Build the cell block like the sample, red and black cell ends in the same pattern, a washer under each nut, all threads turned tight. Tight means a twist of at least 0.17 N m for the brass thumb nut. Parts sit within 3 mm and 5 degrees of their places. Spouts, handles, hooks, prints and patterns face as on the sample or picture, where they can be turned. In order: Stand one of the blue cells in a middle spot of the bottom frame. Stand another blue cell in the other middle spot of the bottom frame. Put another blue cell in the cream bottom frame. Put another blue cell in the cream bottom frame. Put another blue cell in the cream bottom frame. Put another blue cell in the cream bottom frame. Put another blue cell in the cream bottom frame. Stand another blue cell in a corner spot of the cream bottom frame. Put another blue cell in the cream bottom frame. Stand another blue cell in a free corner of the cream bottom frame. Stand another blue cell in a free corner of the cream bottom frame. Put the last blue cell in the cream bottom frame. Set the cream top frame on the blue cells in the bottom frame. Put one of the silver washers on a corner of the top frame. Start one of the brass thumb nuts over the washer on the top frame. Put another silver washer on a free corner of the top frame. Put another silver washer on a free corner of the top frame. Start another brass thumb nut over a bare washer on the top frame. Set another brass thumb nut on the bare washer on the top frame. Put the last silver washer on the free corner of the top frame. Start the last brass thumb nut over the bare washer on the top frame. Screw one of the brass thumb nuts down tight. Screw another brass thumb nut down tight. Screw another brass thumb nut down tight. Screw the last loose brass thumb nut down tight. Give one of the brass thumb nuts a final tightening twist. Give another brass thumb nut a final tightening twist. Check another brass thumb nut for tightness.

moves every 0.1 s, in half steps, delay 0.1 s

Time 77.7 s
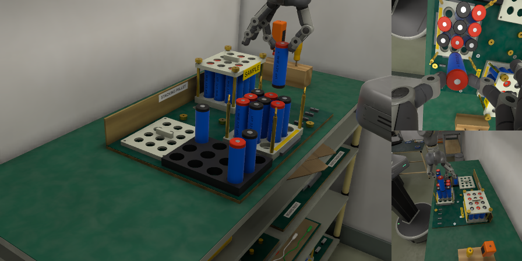C527 R561585552497600502412497548030t500473675i530595676m500526677r470599675e600459479

R499508497500498500500
R499522497500496500500
R499542497
R500560500
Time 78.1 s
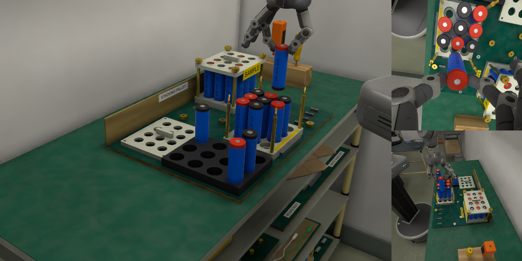C527 R561589552497600502411497546030t500473675i530595676m500526677r470599675e597461481

R502580501
R502592501
R500584500
R500568500
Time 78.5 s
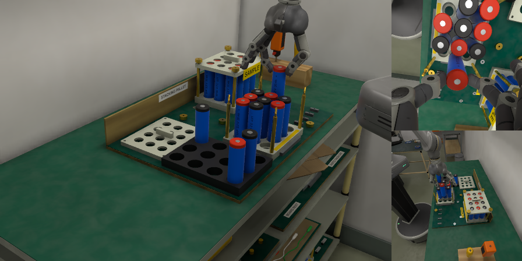C527 R561607552497600501411497546030t500473675i530595676m500526677r470599675e589467490

R501548498
R504532498
R503522499
R501520498
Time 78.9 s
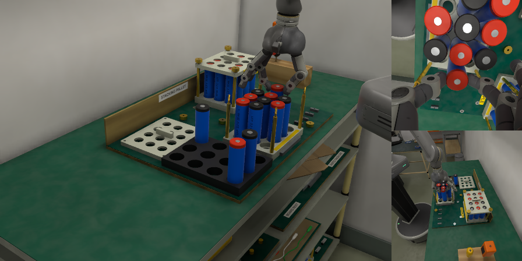C527 R561617552497600502411497546030t500473675i530595676m500526677r470599675e586471494

hold
R501502498
hold
hold
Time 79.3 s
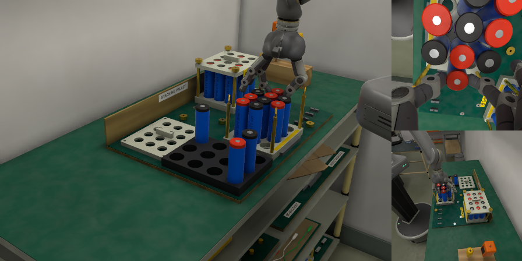C527 R561619552497600502411496546030t500473675i530595676m500526677r470599675e586471495

Rt500521492m500467486r500499500
R500500500t500507498m500488497
Rt500499500m500501500r500501500
Rt500498500m500502500r500501500
Rt500497500m500503500
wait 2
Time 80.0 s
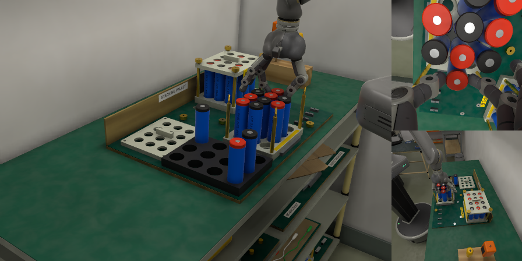C527 R561619552497600502411496546036t500470676i530595676m500529678r470599675e586471495

R497484498t500497500i500504498m500503500r500503498
R491466495t500497500i500515492r500513492
R470452484500502500500t500497500i500520488r500515491e498482460
R448448474500506500500i500520488r500515490
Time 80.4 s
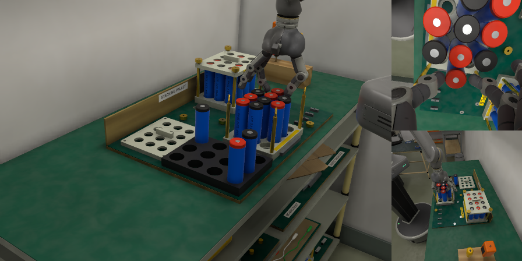C527 R560614551497600502412496547042t500467676i530603672m500532678r470606671e586469490

R426458463500508500500i500516489r500512491
R417472460500508500500t500499500i500510492r500506495
R411482458500508500500i500505495r500506495
R410488456498508499500i500503497r500505496
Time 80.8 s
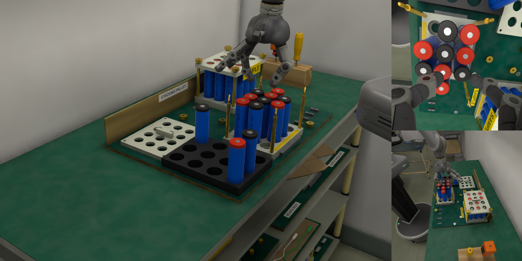C527 R544606543497600502415496552043t500466676i530621660m500532678r470617663e582468481

R408492455500508500500
R410494456500506500500r500505496
R410498456500506500500r500504496
R412506457499508502500i500505496
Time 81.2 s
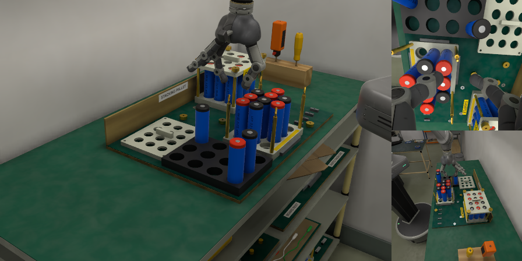C527 R523604533498600502418497556044t500465676i530621660m500532678r470622660e574471476

R423524461499508502500r500503497e451530480
R438540470
R464540483500502500500i500501499r500503497
R487532495r500503497
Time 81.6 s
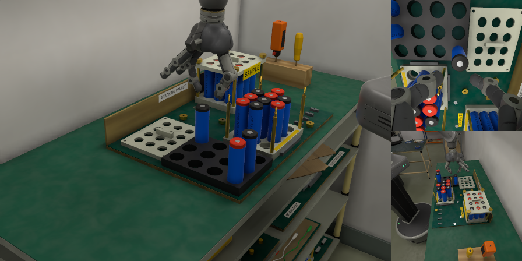C527 R508611526498600502420497560044t500465676i530625657m500532678r470621660e564478473

R500516500501500503500
Rr500503497
hold
Rr500503497
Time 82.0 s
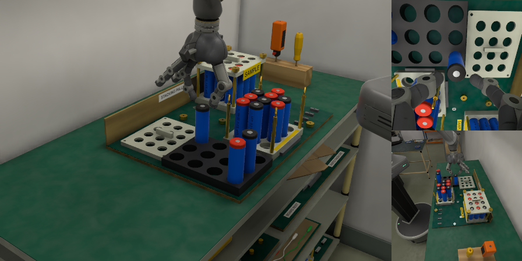C527 R507614525497600502421497561044t500465676i530625657m500532678r470619662e563479474

R500502500r500503497
R500514500500502500500r500503497
R500524500r500503497
R500528500
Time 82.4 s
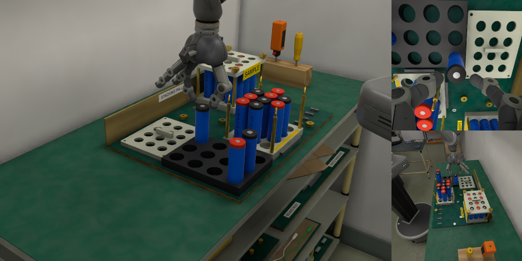C527 R507617525497600502421497561044t500465676i530625657m500532678r470617664e562480474

R502524501t500504500m500496500r500508493
R502516501t500505500
R500510500m500496500
R500504500t500505500m500496500
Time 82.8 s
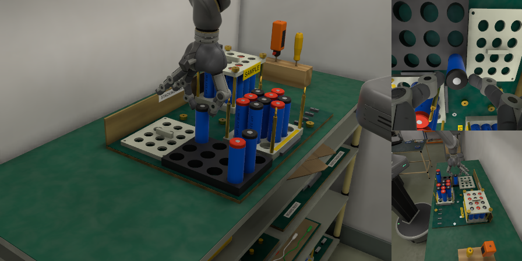C527 R507621525497600502421497561037t500469676i530625657m500529678r470621661e560482475

Rt500505500m500496500
Rt500501500m500499500
Rt500510497i500497503m500484495r500501499
Rt500520492i500493506m500469487r500498502
Rt500528488i500493506m500458480r500494505
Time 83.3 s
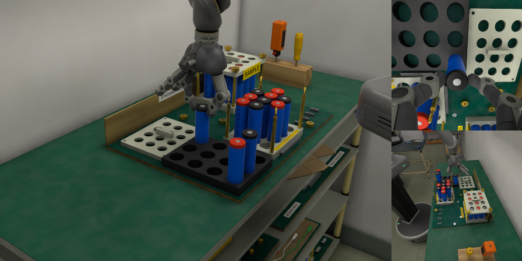C527 R507621525497600502421497561033t500471676i530624658m500527678r470621661e560482475

R500496500i500492506m500460481r500492506
R500484500t500528489i500492506m500459481r500492506
R500470500i500492506r500493505
R503450499t500527489i500492505r500493504
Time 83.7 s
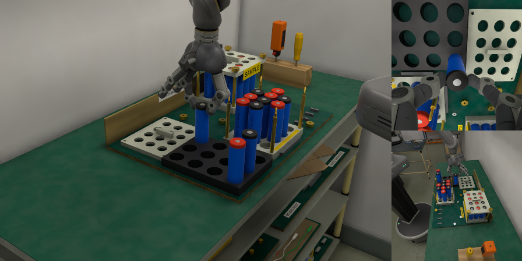C527 R507618525497600502421497561030t500472675i530613666m500526677r470612668e561481475

R502430501i500492505m500459480r500494504
R500410500500502500500i500492505r500495503
R502398501500504500500i500492505r500494503
R512394507500516500500i500492504r500496502
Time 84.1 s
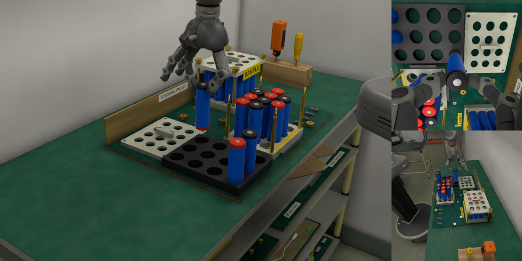C527 R507600526497600502422496563030t500473675i530604672m500526677r470604672e570473471

R523398516498534499500i500495503r500496502
R538416530498556499500i500497501r500495502
R549438539499576497500i500497501e523484481
R557460541499584497500e512492484
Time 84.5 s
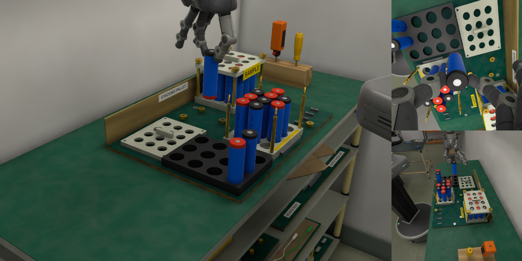C527 R515582531498600503453497588030t500473675i530598675m500526677r470598675e578466467

R557476541500586500500i500497501r500496501e506494490
R558490544500586500500
R556496543500584500500
R557500541499584497500
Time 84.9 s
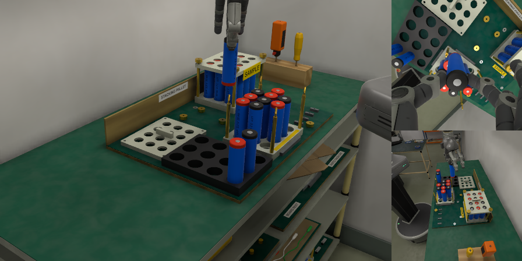C527 R528578541500600503517497599030t500473675i530595676m500526677r470594676e579466466

R557498541499584497500
R556498543501586498500
R558500544500586500500
R557506541500582500500
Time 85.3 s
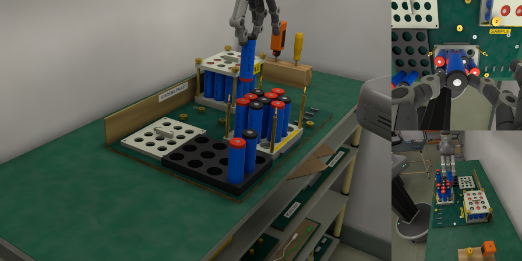C527 R540579550502600502574497568030t500473675i530595676m500526677r470594676e576468467

R554508539501576498500e471522506
R545514534501566498500
R534518525503552499500
R523520516501534498500
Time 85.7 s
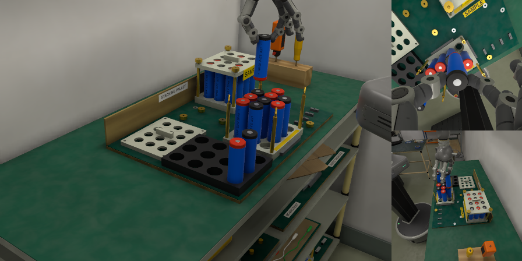C527 R550582557503600501597497523030t500473675i530595676m500526677r470594676e570472469

R514516508500518500500
R505510503
hold
hold
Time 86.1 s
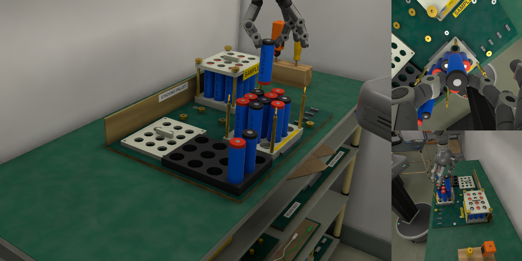C527 R552585558503600500599497515030t500473675i530595676m500526677r470594676e568474470

hold
R502508501500504500500
R503522502500506500500
R503544502500504500500
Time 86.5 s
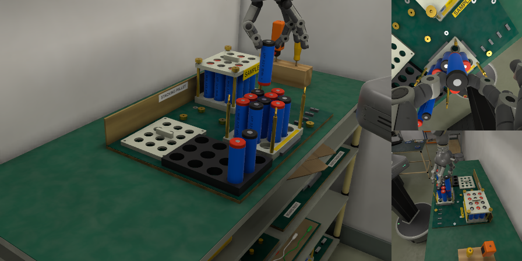C527 R552587558503600500599497513030t500473675i530595676m500526677r470594676e567475471

R502562501
R501582498
R503592499
R500586500
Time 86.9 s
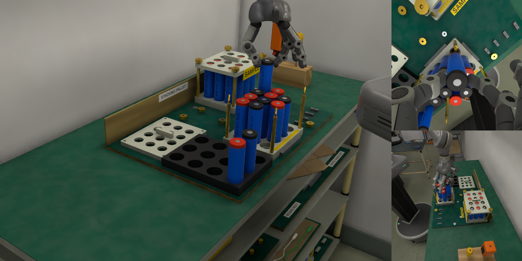C527 R553605559504600500599496512030t500473675i530595676m500526677r470594676e561482476

R500568500
R500548500
R500530500
R500522500
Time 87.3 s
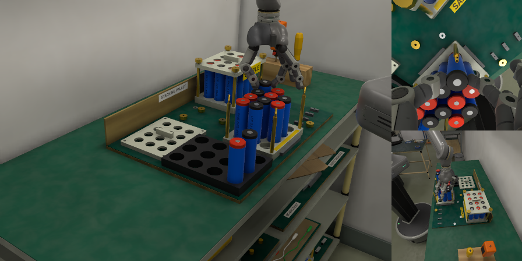C527 R553617559504600500599496512030t500473675i530595676m500526677r470594676e557488480

R500518500
R500512500
hold
hold
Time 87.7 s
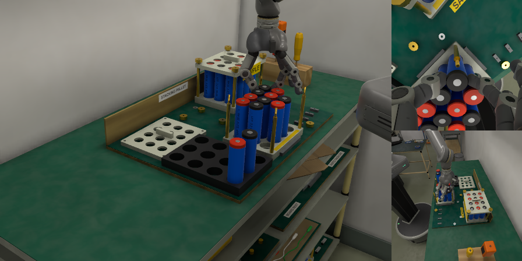C527 R552619559504600500599496512030t500473675i530595676m500526677r470594676e556489481

hold
R500500500t500520493m500468487
R500498500t500507498m500488497
Rt500499500m500501500
Rt500498500m500502500
Rt500498500m500502500
hold
R500498500t500497500i500504498m500503500r500504498
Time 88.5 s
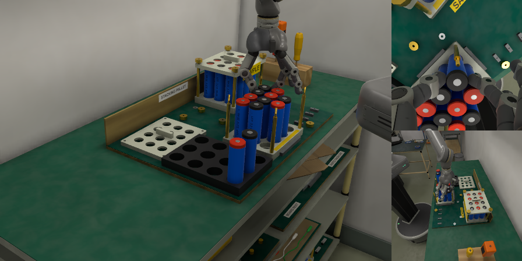C527 R552619559504600500599496512036t500470675i530595676m500529678r470594676e556489481

R500484500t500496500
R499466497500502500500t500497500
R498442485t500498500i500513493r500512494
R494428471500504500500t500499500i500519488m500501500r500520488
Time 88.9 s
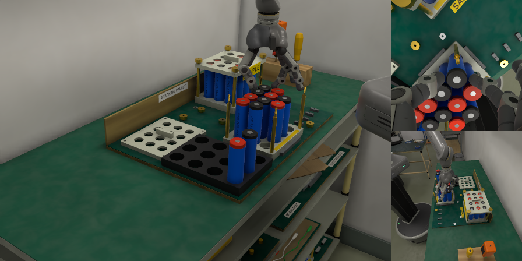C527 R552614558503600500599497511042t500466676i530599674m500532678r470598674e558485478

R487430448500506500500t500499500i500519488r500520488
R480444428500508500500i500514490e520462423
R477464414498510499500i500509493r500508494
R476482404498512499500i500506495r500506495
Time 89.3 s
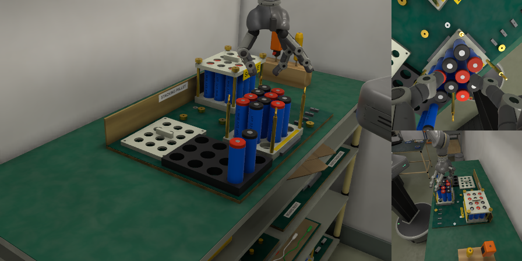C527 R549600546503600501600497506043t500466676i530619661m500532678r470618662e564476462

R476494404498512499500t500499500r500505496
R474498403498512499500r500504497
R475500401498512499500i500501499
R475502401500512500500
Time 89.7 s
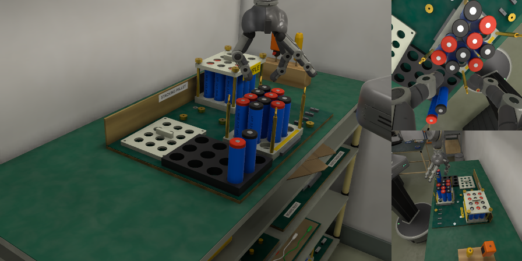C527 R543599524503600500600497497044t500465676i530624658m500532678r470625657e568472446

R476502404500512500500
R476504404498512499500
R476516407498510499500
R478530412498510499500
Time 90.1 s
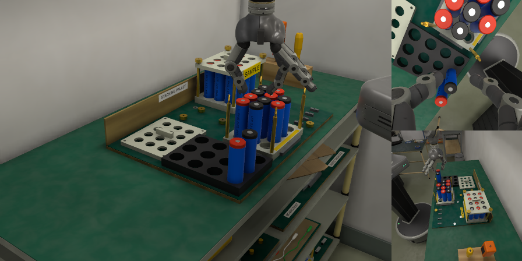C527 R538600503503600500599497487044t500465676i530624657m500532678r470625657e573472431

R482548429498508499500
R487560451500506500500
R494552475
R498536492
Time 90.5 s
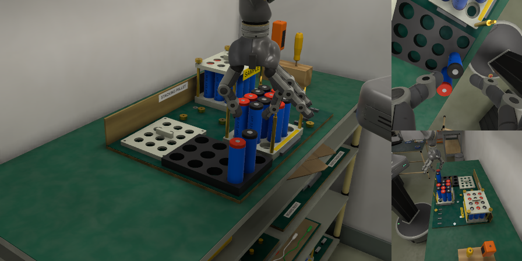C527 R535611489504600500598496482044t500465676i530624657m500532678r470625657e569478424

R501518498
hold
hold
hold
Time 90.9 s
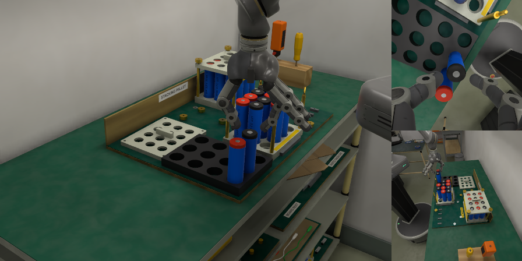C527 R534614488504600500598496482044t500465676i530624657m500532678r470625657e567479424

R501512503
R501524503
R500528500499502502500
R500524500t500504500m500496500
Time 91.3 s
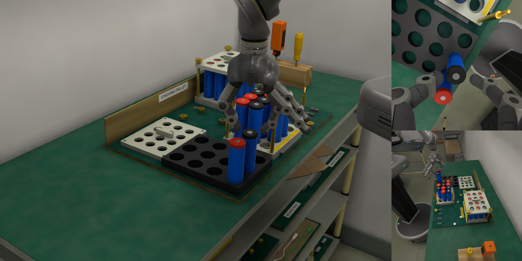C527 R534617489504600500598496482044t500465676i530624657m500532678r470625657e565481425

R502516501500500500500m500495500
R500508500t500504500
Rt500504500m500495500
Rt500504500m500495500
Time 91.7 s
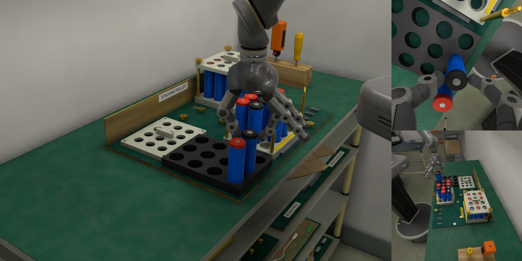C527 R535621489503600499598497481037t500468675i530624657m500528678r470625657e563482426

Rt500504500m500501500
Rt500505499i500499501m500492498r500499501
Rt500515495i500494505m500476491r500496503
Rt500524491i500493506m500461482r500492506
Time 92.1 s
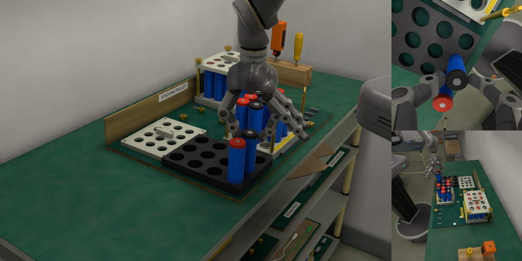C527 R534620489503600499598497481034t500470676i530624657m500528678r470625657e563482426

R500498500t500527489i500492506m500459480r500492507
R500486500t500528489i500492506m500459480r500492506
R500472500i500492506r500492506
R503456499i500492505r500492506
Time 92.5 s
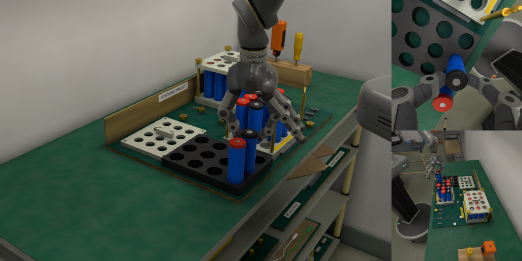C527 R534619489503600499598497481030t500471675i530615665m500525677r470615665e565480425

R502438501i500492505r500497502
R500420500i500492505
R502408501i500492505
R505402508498494499500i500492505r500502499
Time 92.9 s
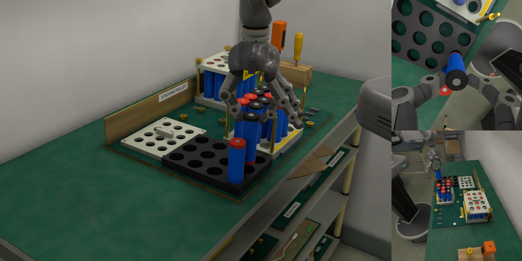C527 R535604489503600499598497481030t500472675i530605671m500525677r470606672e576472424

R509402517498484499500i500492504
R519412535501466498500
R532424552501450498500
R541446568500436500500i500497501
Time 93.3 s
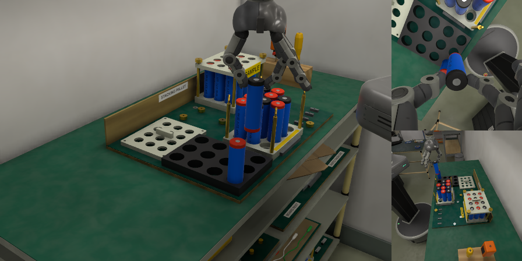C527 R538584494503600500600497500030t500472675i530597675m500525677r470608670e591462431

R548468580500426500500
R550484584501420498500
R550494581501420498500
R548498580500422500500
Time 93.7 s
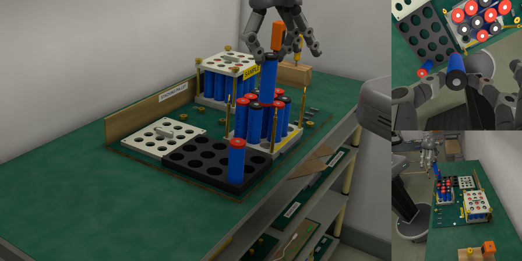C527 R548578511503600502584497554030t500472675i530594676m500525677r470608670e601456448

R546498579500424500500
R546498576503426499500
R543498572503430499500
R544502570500430500500
